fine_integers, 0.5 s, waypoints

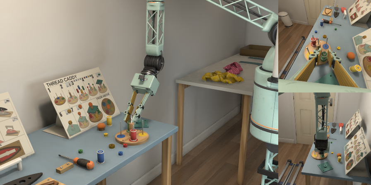R 590 488 82, -6 70 -72, 100 9 0, 28. Base. Camera -423 1753 713, 58 -76 -29, -80 -60 -1
59032,48758,8220,-16722,-18381,-6821,2785,0,0,0

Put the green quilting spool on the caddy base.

59030,48743,8220,-16726,-18372,-6852,4280,2,13,-1
